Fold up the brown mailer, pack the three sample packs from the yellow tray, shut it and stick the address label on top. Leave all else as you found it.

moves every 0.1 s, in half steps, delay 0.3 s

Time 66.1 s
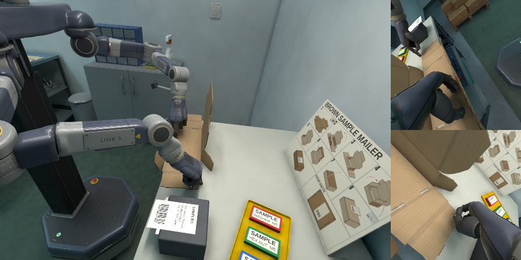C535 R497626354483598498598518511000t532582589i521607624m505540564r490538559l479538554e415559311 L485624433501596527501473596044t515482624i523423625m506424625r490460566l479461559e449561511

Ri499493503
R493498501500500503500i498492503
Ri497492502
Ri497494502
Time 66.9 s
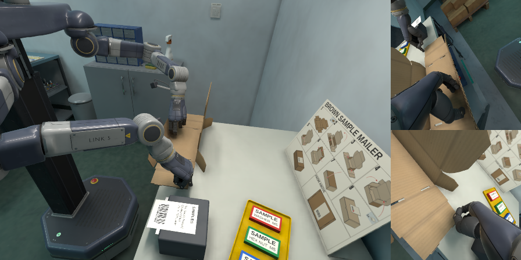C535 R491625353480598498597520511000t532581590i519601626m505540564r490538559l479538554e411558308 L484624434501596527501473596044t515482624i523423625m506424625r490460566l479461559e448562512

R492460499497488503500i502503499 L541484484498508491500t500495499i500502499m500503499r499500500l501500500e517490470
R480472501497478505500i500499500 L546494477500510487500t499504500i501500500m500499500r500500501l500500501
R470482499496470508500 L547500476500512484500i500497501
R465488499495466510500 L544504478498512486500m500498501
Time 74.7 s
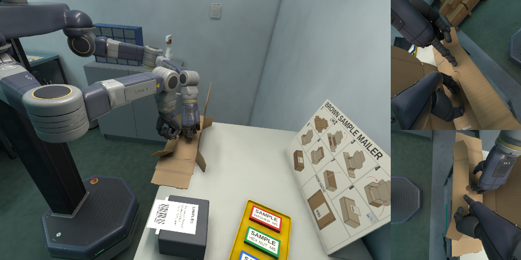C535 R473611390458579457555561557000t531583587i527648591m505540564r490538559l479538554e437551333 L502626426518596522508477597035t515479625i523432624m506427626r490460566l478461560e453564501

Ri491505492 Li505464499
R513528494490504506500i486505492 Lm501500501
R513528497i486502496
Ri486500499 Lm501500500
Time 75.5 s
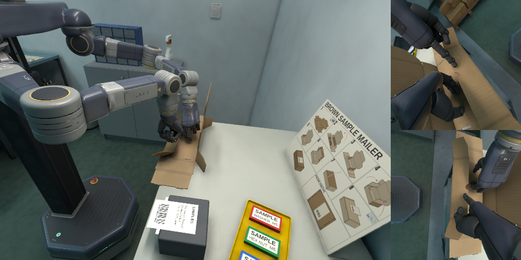C535 R474613388460581458555558560000t531583587i531648590m505540564r490538559l479538554e436552332 L502626426518596522507476597034t515479625i523431623m506428626r490460566l478461560e453564500

R513536484i486505491 L500546506i506466500m500499500
R514538483i486503493
R515538484i486501497
R514538486i485495506 Lm499499500
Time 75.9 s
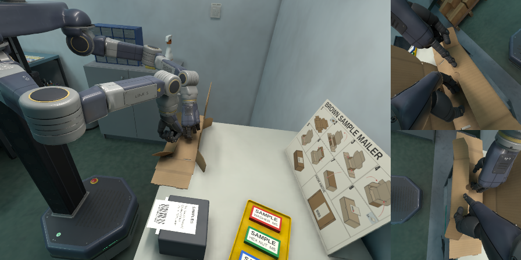C535 R474614388460582459554557561000t531583587i530649589m505540564r490538559l479538554e436552331 L502626426518596522507476597035t515479625i523430623m507428626r490460566l478461560e453564500

R515538487i485489515
R515536490i485489515 L500548506i507467500
Ri485489515
Ri485488515
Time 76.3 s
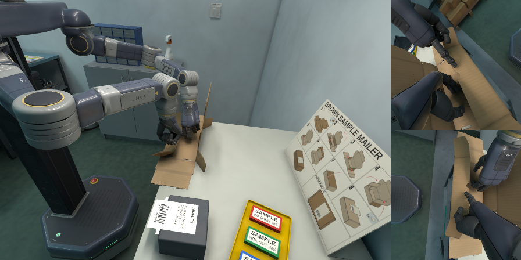C535 R474615386462583460554556563000t531583587i532652583m505540564r490538559l479538554e434554329 L502626426518596522507476597035t515479625i523431623m507428625r490460566l478461560e453564500

Li507467501
R508540485i485488514
R509544482i485488514 Li507468501
R509548479i485488514
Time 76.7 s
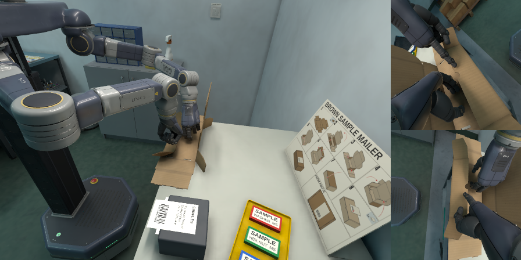C535 R475615387463584461555554564000t531583587i533649588m505540564r490538559l479538554e434554329 L502626426518596522507476597035t515479625i523431623m506428625r490460566l478461560e453564500

R507542478i485488514 Lm501498501
R505542478i485488514 Li506469502
R505544478
R505544478i485488514
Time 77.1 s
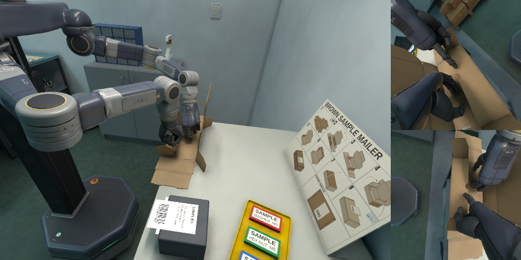C535 R476617386462584461555555563000t531583587i532649589m505540564r490538559l479538554e434555330 L502626426518596522507477597035t515479625i524431623m506428625r490460566l478461560e453564500

Ri485488514
Li506469501
Ri485488515
Ri485488515 Li505469501
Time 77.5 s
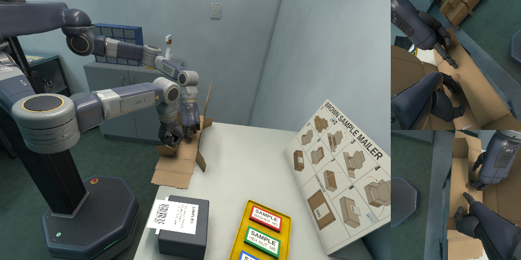C535 R475618386463585462556553564000t531583587i533650587m505540564r490538559l479538554e434555329 L502626426518596522507477597035t515479625i524431623m507427625r490460566l478461560e453564500

hold
Lm500498500
hold
hold
hold
Lm499499501
hold
Li506470502
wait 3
R498514494476510515500
R488490502481510511500e521476524 Li507469501m501499500
R477474507487510506500i485488514e509470508
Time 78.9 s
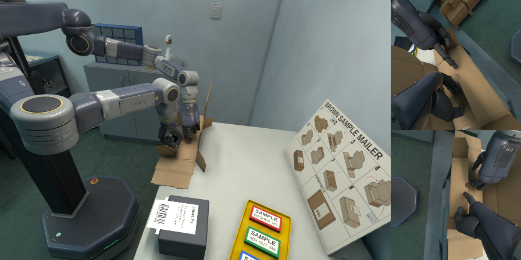C535 R475618385463585462556553564000t531583587i534650586m505540564r490538559l479538554e433556328 L502626426518596522507477597034t515479625i523432623m506428625r490460566l478461560e453564500

R463470505494508500500i488488511e493472485 Lm501498501
R449478504500504494500i497492508e478486471 L496544511i505467502m500497501e500512494
R440488504506502492500i507498503e466498460
R438498501508504491500i514505497 Li504467502m500497501
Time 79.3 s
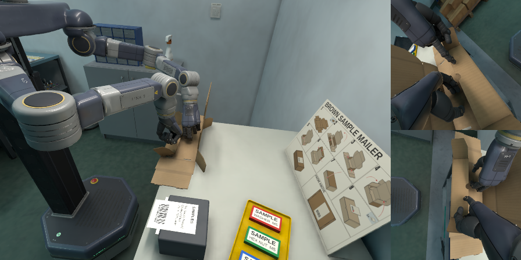C535 R473614387461583461557555561000t531583587i521641599m505540564r490538559l479538554e434552328 L502626426517596521508477597033t515479625i524433623m506429625r490460566l478461560e453564500

R435506497508508491500i510509492 Li504467501
R434506490509516492500i503507493 L498544510i504467501m500497501
R432506482508522494500i499503496 Li504467501
R432504476506526492500i499502498e436506455
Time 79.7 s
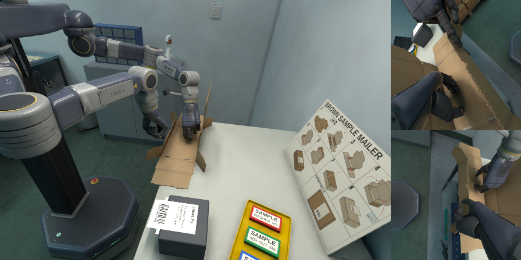C535 R460610388467588466562548562000t531583587i524637604m505540564r490538559l479538554e427551320 L502626426517596522508477597034t515479625i524432623m506428625r490460566l478461560e453564500

R438504479506526492500i499500499e435504458 Li503467501
R463504487505516496500e457504474
hold
Li503466501
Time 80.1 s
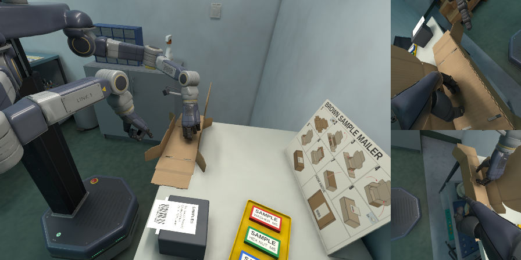C535 R445611385469592476574539554000t531583587i527643597m505540564r490538559l479538554e414553310 L502626426517596522508476597034t515479625i524432623m506428625r490460566l478461560e453564500

R504502502
R503504497
R506514479
R510524460
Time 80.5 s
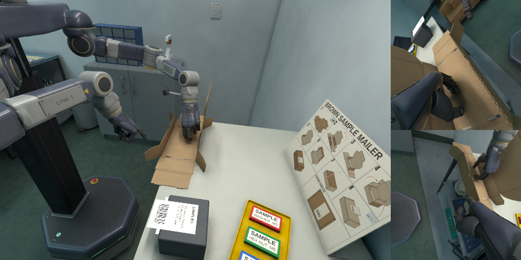C535 R440611383469593480579536549000t531583587i527643597m505540564r490538559l479538554e408554306 L502626426517596522508476597034t515479625i523432623m506428625r490460566l478461560e453564500

R514528451
R518524450
R528514447 Li504465500
R543504448e477494491
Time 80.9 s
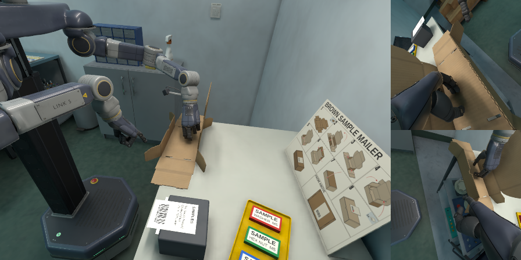C535 R441614379469593480579537549000t531583587i527643597m505540564r490538559l479538554e404555304 L502626426517596522508476597034t515479625i523432623m506428625r490460566l478461560e453564500

R559498458498492501500e504488499
R566496470497486503500e528490508
R571498485495480504500i500501499e550490518 Lm501497502
R573498496497474505500i500501500
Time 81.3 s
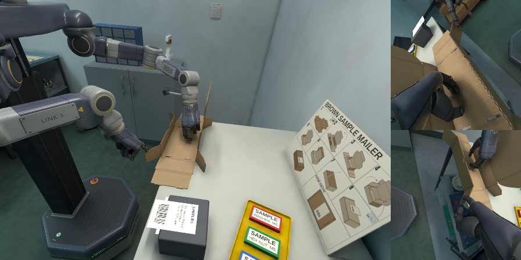C535 R446616368469593480579537550000t531583587i527643597m505540564r490538559l479538554e396556301 L502626426517596522508476597035t515479625i523432623m506427625r490460566l478461560e453564500

R571498513495472507500i499500501
R566498528494470505500i499500500
R552498545493468504500i499501499
R535498557494468505500i500504494e568486550
